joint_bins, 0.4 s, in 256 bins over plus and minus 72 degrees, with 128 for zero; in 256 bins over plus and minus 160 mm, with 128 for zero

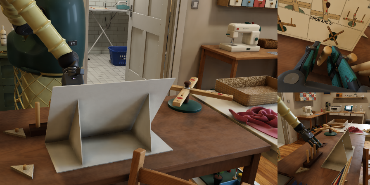R joints 136 36 15 123 35 52 131, 763 -360 88, 72 -29 -63, -37 -93 0, 29. Torso joints 576. Camera 1692 -1020 567, -64 69 -33, 71 70 8

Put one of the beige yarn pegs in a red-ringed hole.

127 128 128 127 128 128 128 67 129
